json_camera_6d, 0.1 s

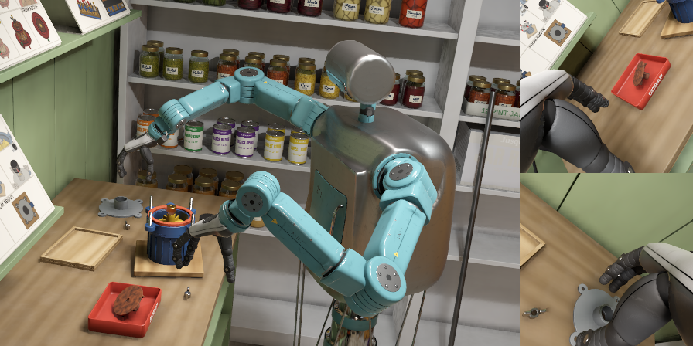R -364 5 2035, -9 93 35, -96 -17 21, 64, tips 15 7 124, 24 86 125, 7 87 125. L -108 191 1390, -10 93 35, 89 24 -39, 95, tips 15 9 124, 21 -98 126, 4 -103 126. Base. Camera 1760, 9 -93 -35
{"right": {"position": [-0.364, 0.005, 2.035], "rotation": [-0.257, 0.316, -0.913, -0.962, -0.172, 0.211], "gripper": 0.064, "thumb": [0.015, 0.007, 0.124], "index": [0.024, 0.086, 0.125], "middle": [0.007, 0.087, 0.125]}, "left": {"position": [-0.108, 0.191, 1.390], "rotation": [0.445, -0.276, 0.852, 0.890, 0.237, -0.389], "gripper": 0.095, "thumb": [0.015, 0.009, 0.124], "index": [0.021, -0.098, 0.126], "middle": [0.004, -0.103, 0.126]}, "base": [0.000, 0.000, 0.000]}

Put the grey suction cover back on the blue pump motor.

{"right": {"position": [-0.393, 0.015, 2.083], "rotation": [-0.069, 0.338, -0.939, -0.993, -0.110, 0.033], "gripper": 0.064, "thumb": [0.015, 0.007, 0.124], "index": [0.024, 0.086, 0.125], "middle": [0.007, 0.087, 0.125]}, "left": {"position": [-0.108, 0.191, 1.390], "rotation": [0.445, -0.275, 0.852, 0.890, 0.237, -0.389], "gripper": 0.095, "thumb": [0.015, 0.009, 0.124], "index": [0.021, -0.103, 0.125], "middle": [0.004, -0.103, 0.126]}, "base": [0.000, 0.000, 0.000]}
